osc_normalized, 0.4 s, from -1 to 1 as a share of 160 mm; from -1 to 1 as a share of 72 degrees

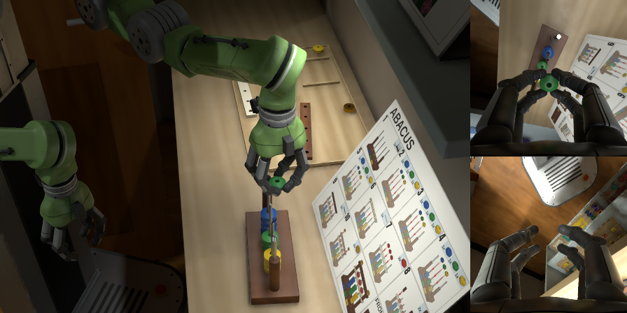R 168 -186 64, 0 0 -100, 46 89 0, 30, tips 18 -23 146, 18 23 147, -18 23 147, -18 -23 147. L 531 -57 195, 0 1 -100, 77 64 1, 6, tips 19 11 145, 18 -11 145, -18 -9 145, -18 11 145. Base. Camera 721 -855 982, -24 71 -66, 96 29 -4

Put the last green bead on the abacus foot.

[0.000, -0.003, -0.001, 0.000, 0.000, 0.000, 0.52, 0.000, 0.000, 0.000, 0.000, 0.000, 0.000, 0.000, 0.000, 0.000, 0.000, 0.000, 0.000, -0.030, -0.096, -0.017, 0.002, 0.003, -0.012, 1.00, 0.000, 0.000, 0.000, 0.000, 0.000, 0.000, 0.000, 0.000, 0.000, 0.000, 0.000, 0.000, 0.000, 0.000, 0.000]
